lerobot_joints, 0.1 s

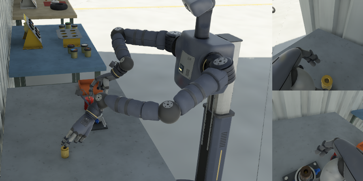R joints 89 47 -103 127 37 -92 147, 521 -178 154, 38 27 -89, 59 -80 1, 61, tips 15 9 125, 23 85 126, 6 85 125, -10 40 66, -21 39 60. L joints 69 19 -79 70 24 -72 123, 737 100 98, 43 -32 -85, -60 -80 0, 64, tips 15 -7 125, 24 -87 126, 6 -86 125, -10 -40 66, -21 -39 60. Torso joints 747. Base. Camera 1007 1441 962, -36 -83 -42, -92 38 4
{"right_j1.pos": 88.8, "right_j2.pos": 46.8, "right_j3.pos": -102.7, "right_j4.pos": 127.4, "right_j5.pos": 37.1, "right_j6.pos": -92.4, "right_j7.pos": 147.4, "right_grip.pos": 63, "right_thumb_x.pos": 14.8, "right_thumb_y.pos": 9.2, "right_thumb_z.pos": 124.6, "right_index_x.pos": 23.5, "right_index_y.pos": 84.7, "right_index_z.pos": 125.6, "right_middle_x.pos": 6.1, "right_middle_y.pos": 84.8, "right_middle_z.pos": 125.2, "right_ring_x.pos": -9.8, "right_ring_y.pos": 40.0, "right_ring_z.pos": 65.8, "right_little_x.pos": -20.9, "right_little_y.pos": 38.9, "right_little_z.pos": 59.7, "left_j1.pos": 69.2, "left_j2.pos": 18.6, "left_j3.pos": -78.9, "left_j4.pos": 70.5, "left_j5.pos": 24.2, "left_j6.pos": -72.5, "left_j7.pos": 123.5, "left_grip.pos": 67, "left_thumb_x.pos": 14.9, "left_thumb_y.pos": -7.1, "left_thumb_z.pos": 124.5, "left_index_x.pos": 23.6, "left_index_y.pos": -86.7, "left_index_z.pos": 125.5, "left_middle_x.pos": 6.1, "left_middle_y.pos": -86.5, "left_middle_z.pos": 125.1, "left_ring_x.pos": -9.6, "left_ring_y.pos": -40.0, "left_ring_z.pos": 65.8, "left_little_x.pos": -21.1, "left_little_y.pos": -39.1, "left_little_z.pos": 59.7, "t1.pos": 746.6, "forward.pos": 0.0, "left.pos": 0.0, "turn_left.pos": 0.0}

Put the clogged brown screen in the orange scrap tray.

{"right_j1.pos": 88.9, "right_j2.pos": 44.8, "right_j3.pos": -102.7, "right_j4.pos": 126.9, "right_j5.pos": 38.2, "right_j6.pos": -94.4, "right_j7.pos": 151.6, "right_grip.pos": 63, "right_thumb_x.pos": 14.9, "right_thumb_y.pos": 9.4, "right_thumb_z.pos": 124.6, "right_index_x.pos": 23.5, "right_index_y.pos": 85.2, "right_index_z.pos": 125.6, "right_middle_x.pos": 6.3, "right_middle_y.pos": 85.1, "right_middle_z.pos": 125.2, "right_ring_x.pos": -9.9, "right_ring_y.pos": 40.1, "right_ring_z.pos": 65.6, "right_little_x.pos": -20.4, "right_little_y.pos": 38.9, "right_little_z.pos": 59.4, "left_j1.pos": 69.2, "left_j2.pos": 18.6, "left_j3.pos": -78.9, "left_j4.pos": 70.5, "left_j5.pos": 24.2, "left_j6.pos": -72.5, "left_j7.pos": 123.5, "left_grip.pos": 67, "left_thumb_x.pos": 15.2, "left_thumb_y.pos": -7.5, "left_thumb_z.pos": 124.3, "left_index_x.pos": 23.6, "left_index_y.pos": -86.9, "left_index_z.pos": 125.5, "left_middle_x.pos": 6.0, "left_middle_y.pos": -86.8, "left_middle_z.pos": 125.7, "left_ring_x.pos": -9.7, "left_ring_y.pos": -40.0, "left_ring_z.pos": 65.5, "left_little_x.pos": -20.9, "left_little_y.pos": -39.1, "left_little_z.pos": 59.8, "t1.pos": 746.9, "forward.pos": 0.0, "left.pos": 0.0, "turn_left.pos": 0.0}
